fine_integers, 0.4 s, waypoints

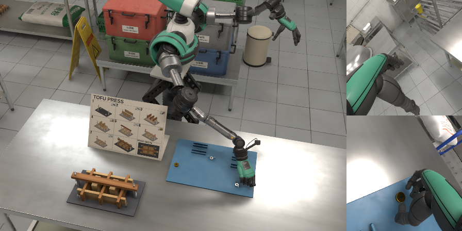R 570 -530 820, 0 1 -100, 68 -73 -1, 21, tips 16 22 106, 17 72 107, 6 44 74, -10 40 66, -21 39 59. L 574 90 1274, 0 0 -100, -100 0 0, 96, tips 15 12 123, 21 -106 124, 4 -106 125, -13 -107 122, -28 -104 102. Base. Camera 612 -1699 2330, -25 68 -69, 93 36 1
57029,-53047,81955,-29108,-11519,-10,2121,1626,2169,10605,1687,7212,10737,620,4366,7446,-978,4014,6618,-2089,3893,5932,57389,9043,127440,22200,-22191,-20,9600,1513,1199,12309,2106,-10568,12423,400,-10623,12529,-1250,-10688,12155,-2811,-10442,10219,0,0,0

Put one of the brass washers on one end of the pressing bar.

56989,-53226,80260,-29144,-11537,-57,2099,1629,2160,10606,1689,7156,10807,621,4366,7482,-982,4019,6664,-2148,3893,5913,57371,9025,127447,22200,-22192,-19,9600,1513,1199,12309,2106,-10568,12423,400,-10623,12529,-1250,-10688,12155,-2811,-10442,10219,1,-14,0
